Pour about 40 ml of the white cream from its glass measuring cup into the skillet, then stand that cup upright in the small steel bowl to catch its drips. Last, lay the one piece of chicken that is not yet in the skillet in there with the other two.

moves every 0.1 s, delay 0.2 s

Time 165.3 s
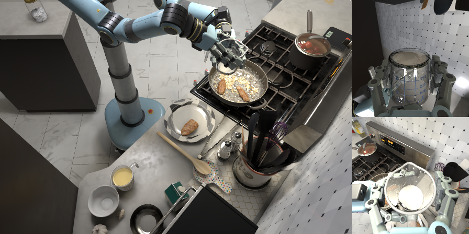C558 R544643401585553499499500400088e439653441 L539653399500500400600500500078e485667513

hold
hold
hold
hold
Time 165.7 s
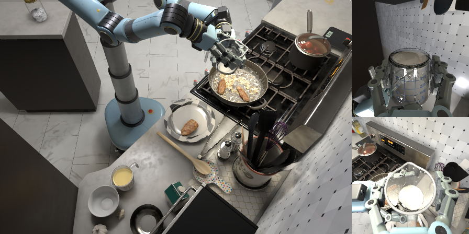C558 R544643401585553499499500400088e439653441 L539653399500500400600500500078e485667513

hold
hold
hold
hold
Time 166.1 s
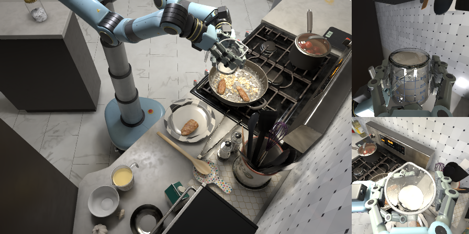C558 R544643401585553499499500400088e439653441 L539653399500500400600500500078e485667513

hold
hold
hold
hold
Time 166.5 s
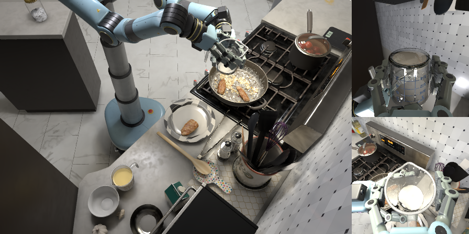C558 R544643401585553499499500400088e439653441 L539653399500500400600500500078e485667513

hold
hold
hold
hold
